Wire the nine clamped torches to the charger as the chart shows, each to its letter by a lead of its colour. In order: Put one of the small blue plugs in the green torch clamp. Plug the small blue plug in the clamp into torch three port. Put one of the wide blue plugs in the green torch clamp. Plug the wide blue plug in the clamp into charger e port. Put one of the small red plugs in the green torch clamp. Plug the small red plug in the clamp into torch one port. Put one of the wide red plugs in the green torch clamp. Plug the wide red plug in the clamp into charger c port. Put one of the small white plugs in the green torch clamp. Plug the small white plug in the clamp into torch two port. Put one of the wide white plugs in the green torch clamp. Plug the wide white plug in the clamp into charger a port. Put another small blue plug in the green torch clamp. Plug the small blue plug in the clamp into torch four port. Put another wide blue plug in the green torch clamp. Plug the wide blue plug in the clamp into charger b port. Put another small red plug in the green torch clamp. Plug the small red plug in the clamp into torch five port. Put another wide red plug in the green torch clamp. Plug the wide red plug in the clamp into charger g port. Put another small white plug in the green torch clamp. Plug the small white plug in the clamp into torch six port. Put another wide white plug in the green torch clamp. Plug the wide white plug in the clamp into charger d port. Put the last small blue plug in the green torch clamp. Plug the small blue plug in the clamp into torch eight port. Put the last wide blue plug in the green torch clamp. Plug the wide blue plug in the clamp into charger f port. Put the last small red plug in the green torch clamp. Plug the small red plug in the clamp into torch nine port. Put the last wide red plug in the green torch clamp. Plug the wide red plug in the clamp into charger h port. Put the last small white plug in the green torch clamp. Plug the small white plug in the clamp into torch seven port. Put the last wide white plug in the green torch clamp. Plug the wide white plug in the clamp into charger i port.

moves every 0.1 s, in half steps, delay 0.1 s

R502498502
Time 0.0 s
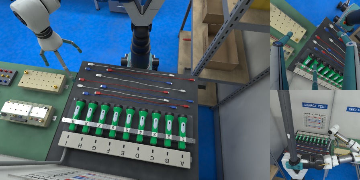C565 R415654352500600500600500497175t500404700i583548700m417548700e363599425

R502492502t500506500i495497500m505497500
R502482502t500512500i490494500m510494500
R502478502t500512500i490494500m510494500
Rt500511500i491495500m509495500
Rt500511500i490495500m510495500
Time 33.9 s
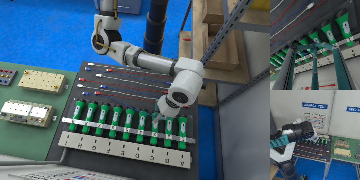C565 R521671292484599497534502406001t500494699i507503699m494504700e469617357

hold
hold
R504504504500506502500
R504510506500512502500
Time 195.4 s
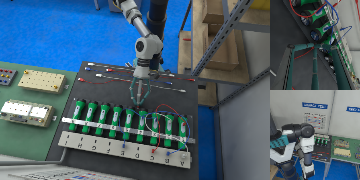C565 R501688315489570429409465479004t500488699i501500698m490506700e480635451

hold
R499504492496504500500
R499510486492506501500
R499516482
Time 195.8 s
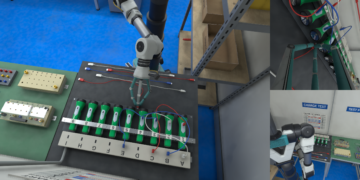C565 R500688314488570429409464480004t500488699i501500698m490506700e480635451

R501516486t500504499i501500500m504495498
R499510490t500501499m501498499
R500504496t500499500m499500500
Rt500499500i501501500m499501500
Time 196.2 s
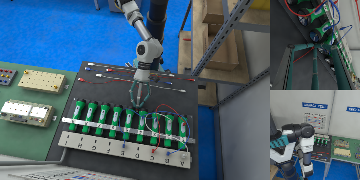C565 R500690312487568428409463483005t500487699i502500698m489507700e482635450

Rt500498500i502501500m498501500
Rt500497500i502502500m498501500
Rt500496500i503502500m497501500
Rt500496500
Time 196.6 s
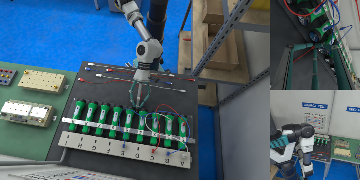C565 R500690311487568428409463483010t500485698i504502698m488508700e482635449

Rt500496500m498501500
hold
Rt500497501
R502492504m498500500
R502488506498500500500t500495501i505503500m497501500
